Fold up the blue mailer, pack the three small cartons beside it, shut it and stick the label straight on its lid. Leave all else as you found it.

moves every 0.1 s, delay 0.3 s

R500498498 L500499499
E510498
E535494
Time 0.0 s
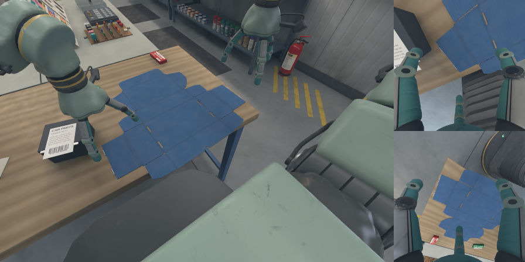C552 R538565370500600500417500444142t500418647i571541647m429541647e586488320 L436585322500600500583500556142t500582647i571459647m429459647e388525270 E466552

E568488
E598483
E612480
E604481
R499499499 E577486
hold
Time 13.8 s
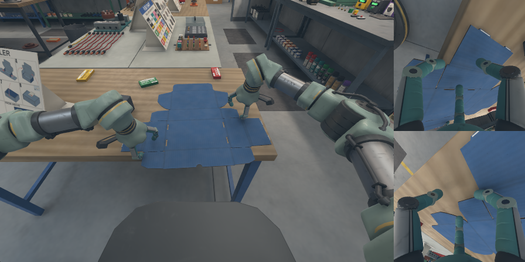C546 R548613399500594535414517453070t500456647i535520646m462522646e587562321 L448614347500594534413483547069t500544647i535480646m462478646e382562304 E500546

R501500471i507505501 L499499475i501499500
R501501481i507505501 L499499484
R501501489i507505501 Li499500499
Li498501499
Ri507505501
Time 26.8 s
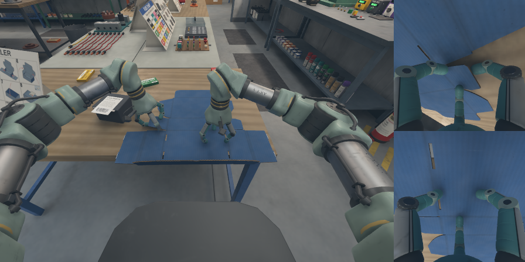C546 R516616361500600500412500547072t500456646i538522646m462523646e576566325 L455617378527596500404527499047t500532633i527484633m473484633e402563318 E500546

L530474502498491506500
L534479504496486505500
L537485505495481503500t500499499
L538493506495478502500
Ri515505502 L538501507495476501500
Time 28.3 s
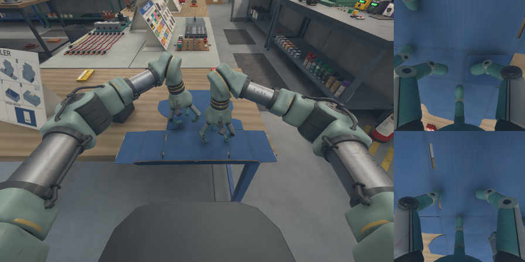C546 R516616361499600500412500547072t500456647i538522647m462522647e576566325 L488615382521598500416518449046t500531632i527484633m473484633e431561328 E500546

L471475493498519505500
L466478490496526508500t500501500
L462482487495531510500t500501501
L462485486494532511500
L467488488495528510500
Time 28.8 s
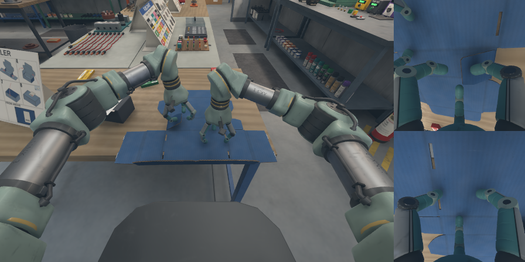C546 R516616361499600500412499547073t500456647i539522647m462522647e576566325 L482609381518598497410515460046t500531632i527484633m473484633e429557328 E500546

L474490490496522508500
Rm494501500 L485487492497514505500
L494483492499509503500
L504478488501510501500
L512477482503515500500
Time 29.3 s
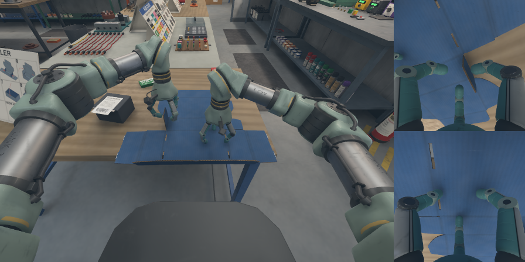C546 R516616361499600500412499547073t500456647i539522647m462522647e576566325 L469604376502599487400502495047t500532633i527484633m473484633e426547327 E500546

L520481477506523499500
L526487473507529498500
L529494471508531498500
Ri514504501 L531500470508531498500
Rt500499501 L530511469506525498500
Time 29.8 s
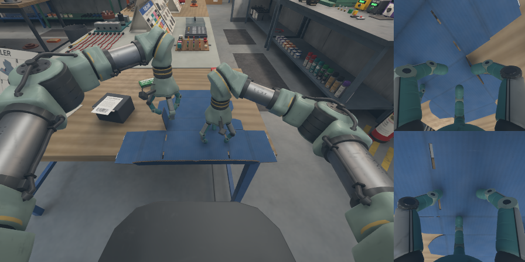C546 R516616361499600499412499547073t500456647i539522647m461522646e576566325 L471598372499599489401500510047t500532633i527484633m473484633e423542326 E500546

L528522470504518498500
L523528474
Rm495502501 L518527480
L511518488
L506510493
